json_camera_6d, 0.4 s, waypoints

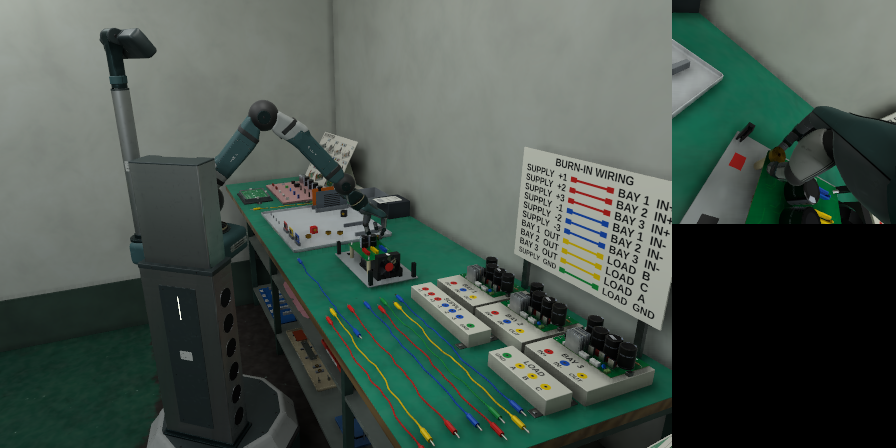R 145 44 1826, 3 94 33, 99 -8 14, 11, tips 16 29 124, 15 65 126, 7 44 67. Base. Camera 1527, -3 -94 -33
{"arm": {"position": [0.145, 0.044, 1.826], "rotation": [-0.158, -0.321, 0.934, 0.987, -0.079, 0.140], "gripper": 0.011, "thumb": [0.016, 0.029, 0.124], "index": [0.015, 0.065, 0.126], "middle": [0.007, 0.044, 0.067]}, "base": [0.000, 0.000, 0.000]}

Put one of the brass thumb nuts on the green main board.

{"arm": {"position": [0.144, 0.044, 1.826], "rotation": [-0.160, -0.322, 0.933, 0.986, -0.086, 0.140], "gripper": 0.019, "thumb": [0.015, 0.024, 0.124], "index": [0.015, 0.071, 0.126], "middle": [0.007, 0.044, 0.068]}, "base": [0.000, 0.000, -0.001]}
